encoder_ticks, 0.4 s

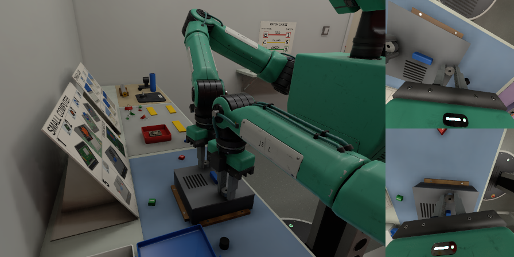R joints 120 24 -123 113 -70 62 153, 495 -73 68, 0 1 -100, -97 -24 0, 22. L joints 87 29 -84 112 89 -95 -83, 497 63 67, 0 0 -100, -24 97 0, 23. Torso joints 507. Base. Camera 735 456 430, -32 -86 -40, -94 34 1
3412,2316,653,3339,1247,2757,3791,22,3035,2378,1089,3326,3057,970,1106,23,507,0,0,2048

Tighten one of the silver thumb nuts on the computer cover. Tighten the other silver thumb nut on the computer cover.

3412,2317,652,3338,1248,2757,3794,49,3037,2377,1087,3326,3055,966,1107,49,507,0,0,2048
